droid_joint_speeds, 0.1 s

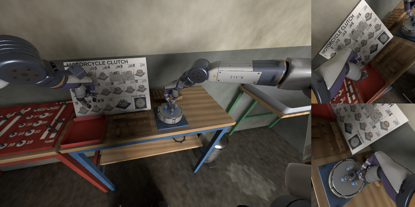R joints 118 51 -119 108 -86 43 -162, 562 -169 937, 0 1 -100, 79 62 0, 1, tips 15 34 124, 16 57 126, 7 44 69, -10 40 61, -21 39 56. L joints 119 57 -97 121 84 -73 53, 497 177 1033, 0 0 -100, -97 26 0, 11, tips 15 -28 124, 15 -66 126, 7 -43 74, -10 -40 66, -22 -39 59. Torso joints 586. Base. Camera 133 -15 1306, 75 -13 -65, -18 -98 0

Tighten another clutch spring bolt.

[0.10, -0.06, -0.12, 0.13, -0.46, 0.00, 0.83, 1.00, 0.000, 0.009, -0.010, 0.000, 0.000, 0.000, 0.000, 0.001, -0.010, 0.000, 0.000, 0.000, -0.001, 0.010, -0.005, 0.00, 0.00, 0.00, 0.00, 0.00, 0.00, -0.01, 0.88, 0.000, 0.000, 0.000, 0.000, 0.000, 0.000, 0.000, 0.000, 0.000, 0.000, 0.000, 0.000, 0.000, 0.000, 0.000, 0.000, 0.000, 0.000, 0.00]
